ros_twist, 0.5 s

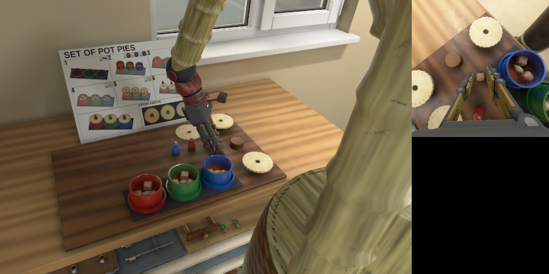R 577 10 47, -23 -37 -90, -85 53 -1, 33. Base. Camera -113 337 651, 74 -31 -59, -34 -94 6

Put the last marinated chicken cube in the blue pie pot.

twist: {linear: {x: 0.001, y: 0.000, z: 0.000}, angular: {x: 0.00, y: 0.00, z: 0.00}}
gripper: {position: 0.017}
cmd_vel: {linear: {x: 0.000, y: 0.000}, angular: {z: 0.000}}
